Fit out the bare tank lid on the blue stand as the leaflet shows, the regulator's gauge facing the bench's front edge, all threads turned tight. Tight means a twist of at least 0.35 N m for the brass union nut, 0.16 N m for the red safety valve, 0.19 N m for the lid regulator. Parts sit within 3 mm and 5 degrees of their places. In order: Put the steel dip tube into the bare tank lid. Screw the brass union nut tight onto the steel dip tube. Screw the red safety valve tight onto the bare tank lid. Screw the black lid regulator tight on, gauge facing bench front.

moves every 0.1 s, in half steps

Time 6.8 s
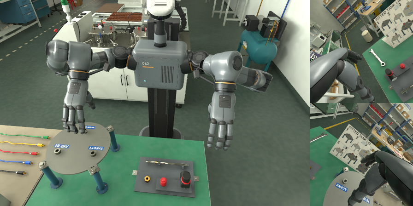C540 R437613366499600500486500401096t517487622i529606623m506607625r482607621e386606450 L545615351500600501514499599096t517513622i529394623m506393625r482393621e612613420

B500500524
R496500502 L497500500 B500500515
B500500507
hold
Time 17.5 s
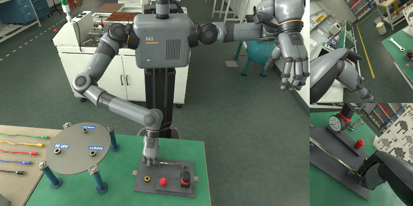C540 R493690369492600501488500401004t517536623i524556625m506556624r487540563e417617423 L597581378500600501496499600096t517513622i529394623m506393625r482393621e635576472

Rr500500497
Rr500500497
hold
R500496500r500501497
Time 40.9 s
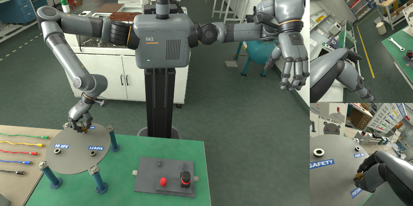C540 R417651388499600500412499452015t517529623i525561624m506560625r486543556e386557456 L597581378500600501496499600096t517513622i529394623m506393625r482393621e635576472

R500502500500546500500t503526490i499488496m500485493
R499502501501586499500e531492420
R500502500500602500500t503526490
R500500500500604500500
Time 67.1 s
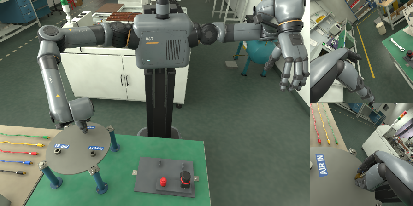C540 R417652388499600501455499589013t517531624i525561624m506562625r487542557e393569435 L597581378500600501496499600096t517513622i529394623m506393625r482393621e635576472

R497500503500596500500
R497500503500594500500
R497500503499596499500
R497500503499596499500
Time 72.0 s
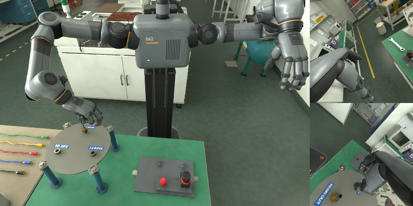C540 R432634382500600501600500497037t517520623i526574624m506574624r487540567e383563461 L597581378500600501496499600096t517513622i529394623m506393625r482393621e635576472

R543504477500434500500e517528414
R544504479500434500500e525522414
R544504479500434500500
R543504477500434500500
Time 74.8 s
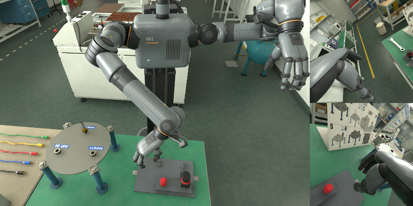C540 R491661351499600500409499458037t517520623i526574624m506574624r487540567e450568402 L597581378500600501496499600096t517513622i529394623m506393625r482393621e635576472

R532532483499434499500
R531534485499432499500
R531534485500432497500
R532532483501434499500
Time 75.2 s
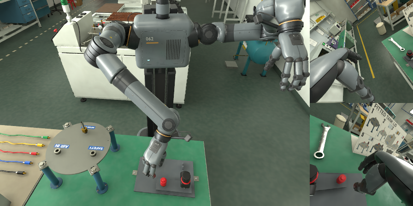C540 R498668347499600501443500418037t517520623i526574624m506574624r487540567e449568402 L597581378500600501496499600096t517513622i529394623m506393625r482393621e635576472

R532532483500436500500
R528530485499440499500
R522524488500448497500
R517518491500464497500
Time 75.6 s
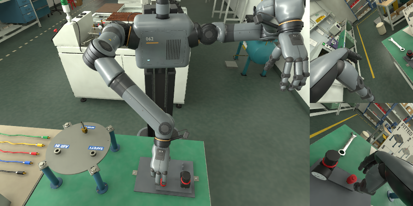C540 R504674344499600501482500402037t517520623i526574624m506574624r487540567e447571402 L597581378500600501496499600096t517513622i529394623m506393625r482393621e635576472

R508510494500478497500
R504504498499490499500
R501500499499498499500
R500500500
hold
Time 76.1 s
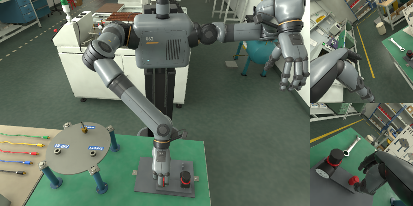C540 R505675344499600500489500401037t517520623i526574624m506574624r487540567e446572402 L597581378500600501496499600096t517513622i529394623m506393625r482393621e635576472

R500502500
R500512500
R500522500
R500534500500498500500
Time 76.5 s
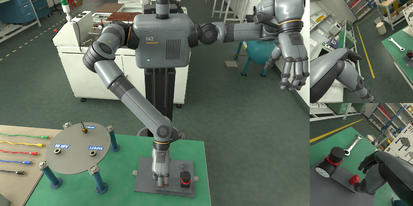C540 R505678343500600500489500401037t517520623i526574624m506574624r487540567e447573402 L597581378500600501496499600096t517513622i529394623m506393625r482393621e635576472

R501540499
R500532500
R500520500
R500510500
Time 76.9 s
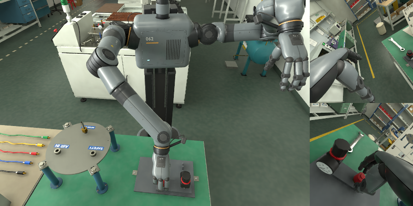C540 R505685343500600500490500401037t517520623i526574624m506574624r487540567e449578402 L597581378500600501496499600096t517513622i529394623m506393625r482393621e635576472

hold
hold
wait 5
Rt500504500i500496500m500496500
hold
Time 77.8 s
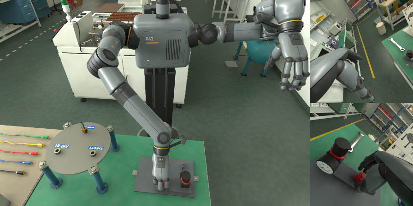C540 R505685343500600500490500401035t517521623i526573625m506573624r487540567e449578402 L597581378500600501496499600096t517513622i529394623m506393625r482393621e635576472

Rt500504500i500495500m500496500
Rt500504500i500496500m500496500
Ri500496500m500496500
Rt500503500i500496500m500496500
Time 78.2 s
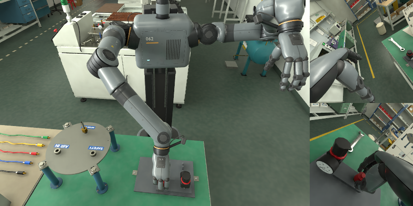C540 R505685343500600500490500401025t517526623i525567625m506567624r487540567e449578402 L597581378500600501496499600096t517513622i529394623m506393625r482393621e635576472

Rt500504500i500496500m500496500
R501500499t500499500i500495500m500496500
Ri500498500m500501500
R500500500t501511498i500496499m500497499r500500499
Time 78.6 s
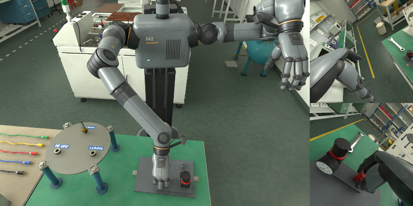C540 R505685343500600500490500401022t517525624i525563625m506564624r487540567e449579402 L597581378500600501496499600096t517513622i529394623m506393625r482393621e635576472

Rt502523493i499493497m500493497r500500497
Rt502523493i499492497m500491497
Rt502518494r500500497
Rt502519494i499489497m500490496r500500497
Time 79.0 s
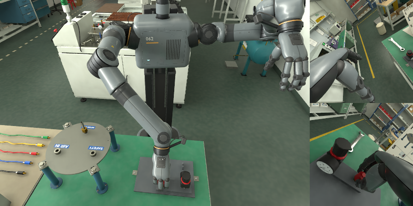C540 R505685343500600500490500401018t517530623i525564624m506565624r487540563e449579402 L597581378500600501496499600096t517513622i529394623m506393625r482393621e635576472

Rm500489496r500500497
Rt502520494r500500497
Rr500500497
R500496500t503522493i499488496
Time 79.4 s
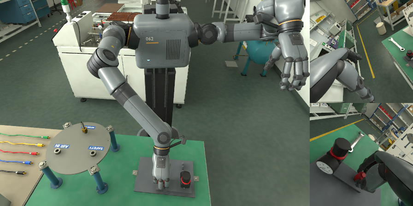C540 R505685343500600500490500401018t516529623i525563625m506564624r487540560e449579402 L597581378500600501496499600096t517513622i529394623m506393625r482393621e635576472

R500488500r500501498
R493476502t503523492m500489495
R482462505500498500500m500488495r500501499
R466446510t503524492r500501499
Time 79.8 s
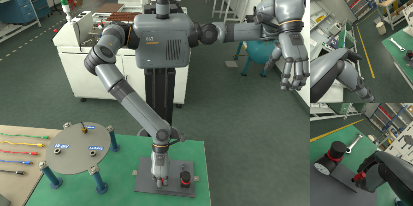C540 R503680343500600500490500400017t517529623i525563625m506564624r487541558e446574402 L597581378500600501496499600096t517513622i529394623m506393625r482393621e635576472

R448438512t503526490i499486495m500487494r500501499
R434434515r500501499
R423434518r500501499
R420432519
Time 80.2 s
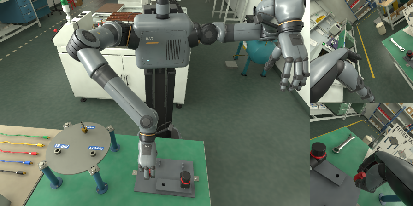C540 R490666346500600500491500400017t517530623i525563625m506564624r486542556e432562407 L597581378500600501496499600096t517513622i529394623m506393625r482393621e635576472

R420434519
R419434520
R419432520
R417436519
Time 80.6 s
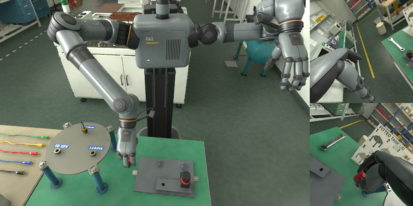C540 R472652350500600500491500400017t517530623i525563625m506564624r486543556e415552418 L597581378500600501496499600096t517513622i529394623m506393625r482393621e635576472

R414442519e435470570
R412452522e438480573
R407462523e436494577
R406476522
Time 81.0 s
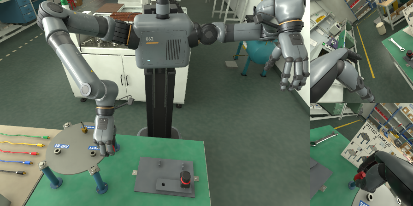C540 R453641355499600500491500400017t517530623i525563625m506564624r486543556e401548434 L597581378500600501496499600096t517513622i529394623m506393625r482393621e635576472

R410492520e443526570
R424504517
R441514514
R463518507
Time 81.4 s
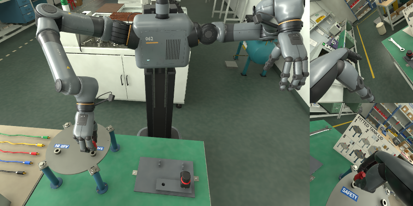C540 R436641359500600500491500400017t517530623i525563625m506564624r486543556e391552447 L596581378500600501496499600096t517513622i529394623m506393625r482393621e635576472

R483516503
R496512502
R500504500
hold
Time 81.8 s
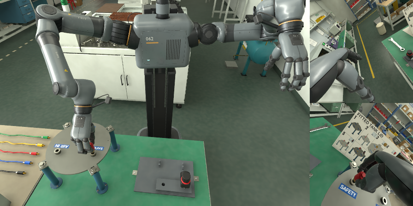C540 R434644359499600501491501400017t517530623i525563625m506564624r486543556e391553447 L597581378500600501496499600096t517513622i529394623m506393625r482393621e635576472

hold
R499502501
R499508501
R499512501
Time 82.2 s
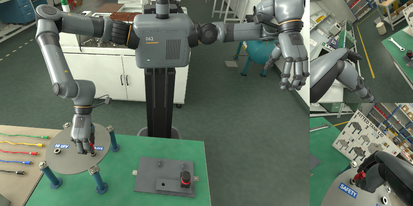C540 R434645359500600500491500400017t517530623i525563625m506564624r486543556e391553447 L597581378500600501496499600096t517513622i529394623m506393625r482393621e635576472

R499512501
R500510503
R501508501
hold
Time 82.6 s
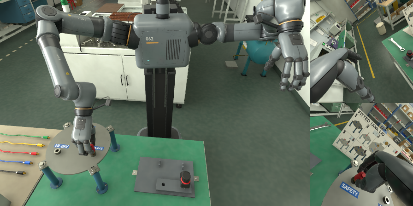C540 R434647359500600500491500400017t517529623i525563624m506564624r486543556e391554446 L597581378500600501496499600096t517513622i529394623m506393625r482393621e635576472

hold
hold
R500502500503542500500e509502478
R499502499503584500500
R499502499500600500500
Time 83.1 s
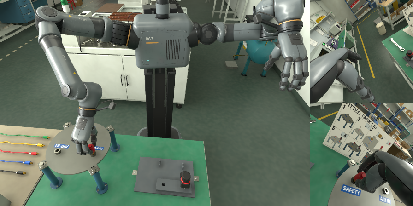C540 R434647359500600501461501408017t517529623i525563624m506564624r486543556e393554441 L597581378500600501496499600096t517513622i529394623m506393625r482393621e635576472

R500500497499604501500
R499500499500604503500
R497500497501606501500e560508427
R499500499501604501500
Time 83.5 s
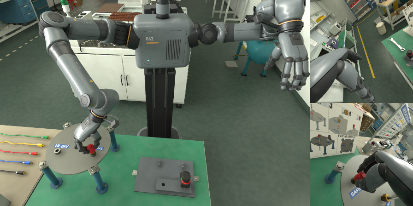C540 R433647359500600500407500462017t516529623i525562624m506563624r486543556e405555426 L597581378500600501496499600096t517513622i529394623m506393625r482393621e635576472

R499500499500604500500t505527490
R499500499500604500500e549526453
R499500499500604500500
R499500499500604500500
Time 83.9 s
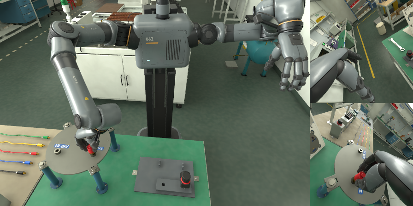C540 R433647359499600500408499540017t517529623i525563624m506563624r486543556e415561415 L597581378500600501496499600096t517513622i529394623m506393625r482393621e635576472

R497500500501604499500
R497500500501602499500
R497500500499602499500
R499500501497604500500e493532499
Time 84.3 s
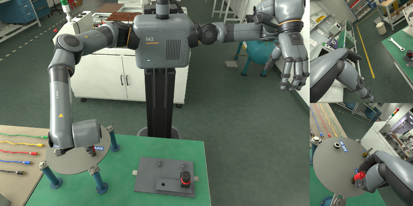C540 R433647359499600501463499593017t517529623i525563624m506564624r486543556e417570411 L597581378500600501496499600096t517513622i529394623m506393625r482393621e635576472

R499500501500604500500
R499500499499604499500
R500500500499604499500
R499500501499604499500
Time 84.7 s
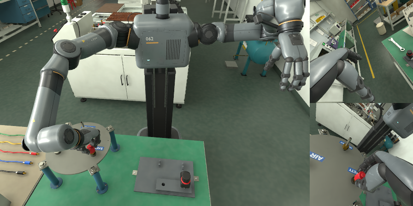C540 R433647359499600502540499592017t517529623i525563624m506563624r486543556e412576415 L597581378500600501496499600096t517513622i529394623m506393625r482393621e635576472

R499502501499604499500
R500502500499604499500
R500500500499604499500
R500500500499604499500
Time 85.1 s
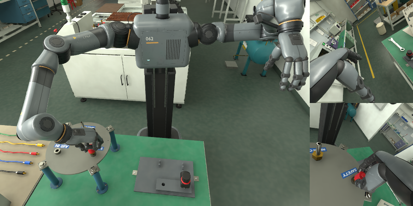C540 R433647360499600502593500536017t517529623i525563624m506563624r486543556e398575427 L597581378500600501496499600096t517513622i529394623m506393625r482393621e635576472

R500500500497606500500
R500500500497606500500
R500500500499602499500
R500500500499594499500
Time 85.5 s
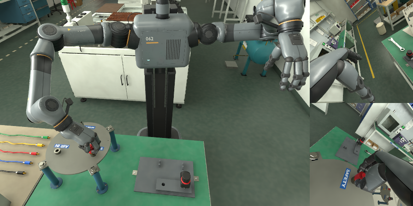C540 R434647360500600502591501459017t517529623i525563624m506563624r486543556e388569444 L597581378500600501496499600096t517513622i529394623m506393625r482393621e635576472

R500500500497584500500
R500500500499568501500t503526490
R500500500499536499500 L499500499
R499500499499512499500
